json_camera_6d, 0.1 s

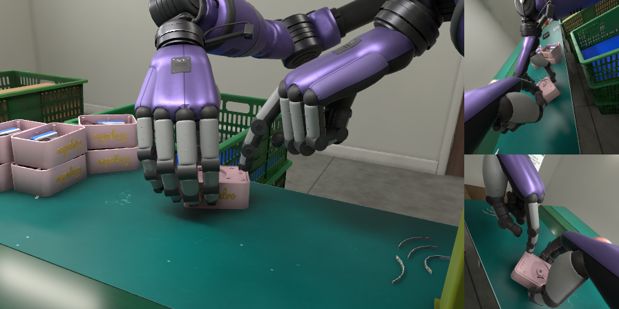R -49 46 737, 7 94 33, 5 33 -94, 77, tips 27 29 218, 37 132 219, 7 132 219, -22 126 213, -49 130 191. L 134 25 686, -5 94 33, 100 3 5, 0, tips 57 -136 165, 50 -192 212, 9 -70 112, -17 -66 102, -39 -66 95. Camera 1075, 4 -94 -33
{"right": {"position": [-0.049, 0.046, 0.737], "rotation": [0.997, -0.079, 0.022, 0.047, 0.330, -0.943], "gripper": 0.077, "thumb": [0.027, 0.029, 0.218], "index": [0.037, 0.132, 0.219], "middle": [0.007, 0.132, 0.219], "ring": [-0.022, 0.126, 0.213], "little": [-0.049, 0.130, 0.191]}, "left": {"position": [0.134, 0.025, 0.686], "rotation": [-0.037, -0.335, 0.941, 0.998, 0.035, 0.052], "gripper": 0.000, "thumb": [0.057, -0.136, 0.165], "index": [0.050, -0.192, 0.212], "middle": [0.009, -0.070, 0.112], "ring": [-0.017, -0.066, 0.102], "little": [-0.039, -0.066, 0.095]}}

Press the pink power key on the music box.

{"right": {"position": [-0.049, 0.046, 0.736], "rotation": [0.997, -0.079, 0.022, 0.047, 0.330, -0.943], "gripper": 0.062, "thumb": [0.027, 0.042, 0.215], "index": [0.037, 0.124, 0.218], "middle": [0.007, 0.127, 0.218], "ring": [-0.022, 0.126, 0.213], "little": [-0.048, 0.130, 0.191]}, "left": {"position": [0.134, 0.029, 0.687], "rotation": [-0.037, -0.332, 0.943, 0.998, 0.026, 0.048], "gripper": 0.000, "thumb": [0.057, -0.136, 0.165], "index": [0.051, -0.193, 0.213], "middle": [0.009, -0.070, 0.112], "ring": [-0.017, -0.066, 0.103], "little": [-0.038, -0.065, 0.096]}}
